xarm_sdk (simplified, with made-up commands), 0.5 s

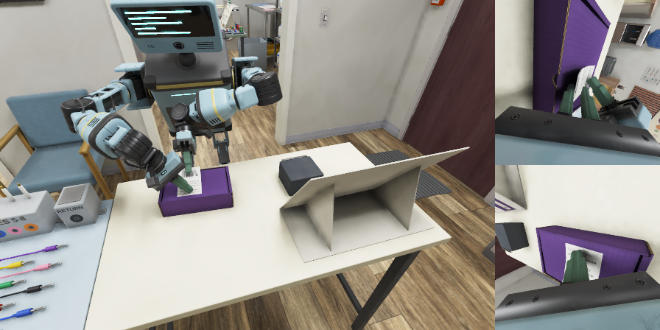R 621 -25 83, 0 54 -84, 28 -81 -52, 0. L 539 -24 89, 82 1 -57, 57 0 82, 14. Base. Camera 1200 84 618, -77 11 -62, 16 99 -2
right.set_servo_cartesian([621.0, -25.0, 82.8, -148.5, -8.6, 13.7])
right.set_gripper_position(0)
left.set_servo_cartesian([539.0, -24.4, 89.2, 125.1, -0.1, 90.5])
left.set_gripper_position(108)
base.move(0.0, 0.0, 0.0)

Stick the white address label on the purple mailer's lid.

right.set_servo_cartesian([613.1, -26.1, 92.1, -148.6, -8.5, 13.7])
left.set_servo_cartesian([503.4, 15.9, 103.9, 128.0, -0.2, 90.4])
left.set_gripper_position(386)
